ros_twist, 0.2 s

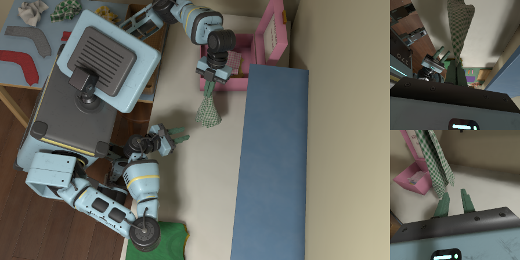R 434 18 997, 73 55 -41, 60 -80 1, 28. L 511 113 1154, -14 -42 -90, 94 -35 1, 2. Base. Camera 578 -639 2399, -7 43 -90, 99 13 -1

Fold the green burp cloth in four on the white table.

right_twist: {linear: {x: -0.009, y: 0.021, z: -0.035}, angular: {x: 0.18, y: -0.20, z: -0.06}}
right_gripper: {position: 0.028}
left_twist: {linear: {x: 0.017, y: -0.010, z: 0.003}, angular: {x: 0.02, y: 0.01, z: 0.61}}
left_gripper: {position: 0.000}
cmd_vel: {linear: {x: 0.000, y: 0.000}, angular: {z: 0.00}}
